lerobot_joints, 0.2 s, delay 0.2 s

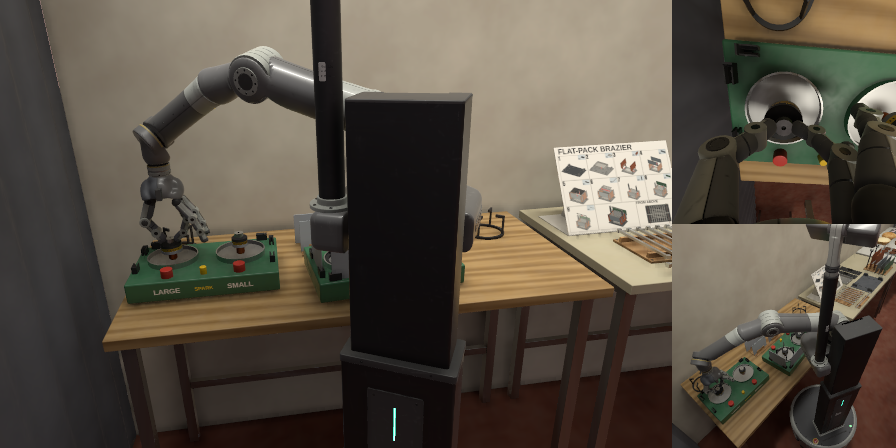R joints -91 65 -12 56 -7 71 119, 117 725 138, 0 0 -100, 51 -86 0, 19, tips 0 -22 176, 30 96 176, 0 20 178, -30 95 176. Torso joints 907. Base. Camera -921 -193 656, 87 35 -36, 36 -93 -3
{"j1.pos": -91.2, "j2.pos": 64.6, "j3.pos": -12.1, "j4.pos": 55.8, "j5.pos": -7.2, "j6.pos": 71.2, "j7.pos": 119.3, "grip.pos": 12, "thumb_x.pos": 0.0, "thumb_y.pos": -22.3, "thumb_z.pos": 175.7, "index_x.pos": 30.3, "index_y.pos": 95.8, "index_z.pos": 176.2, "middle_x.pos": 0.0, "middle_y.pos": 19.7, "middle_z.pos": 177.7, "ring_x.pos": -30.3, "ring_y.pos": 95.1, "ring_z.pos": 176.3, "t1.pos": 907.5, "forward.pos": 0.0, "left.pos": 0.0, "turn_left.pos": 0.0}

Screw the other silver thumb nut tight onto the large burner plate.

{"j1.pos": -93.8, "j2.pos": 65.1, "j3.pos": -17.8, "j4.pos": 56.2, "j5.pos": -1.3, "j6.pos": 71.7, "j7.pos": 144.0, "grip.pos": 2, "thumb_x.pos": 0.0, "thumb_y.pos": -11.4, "thumb_z.pos": 171.8, "index_x.pos": 30.3, "index_y.pos": 95.9, "index_z.pos": 176.1, "middle_x.pos": 0.0, "middle_y.pos": 3.6, "middle_z.pos": 171.9, "ring_x.pos": -30.3, "ring_y.pos": 94.7, "ring_z.pos": 176.5, "t1.pos": 907.4, "forward.pos": 0.0, "left.pos": 0.0, "turn_left.pos": 0.0}
